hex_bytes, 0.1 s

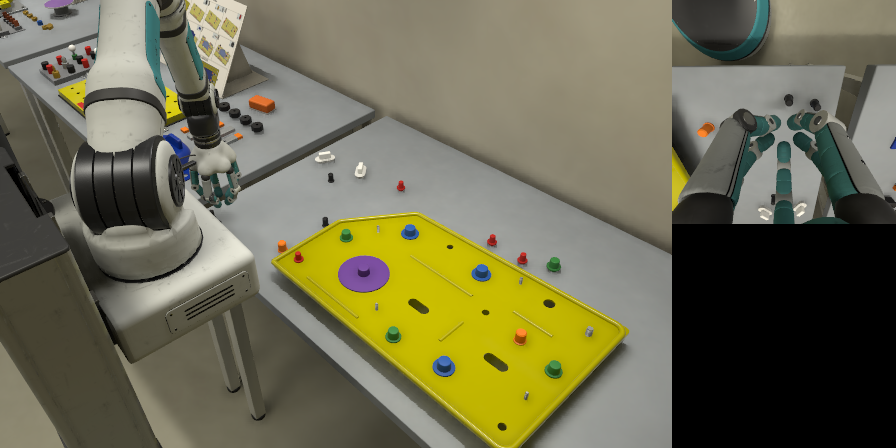R -316 835 1122, 0 100 0, 23 0 97, 24, tips 0 -20 147, 19 -6 147, 12 16 146, -12 16 146, -19 -6 146. Base. Camera 885, -4 64 77, 100 6 0

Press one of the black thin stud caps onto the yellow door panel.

8BF87482D7FF80179BD93800800800800800800800800800800800800800800800800800800
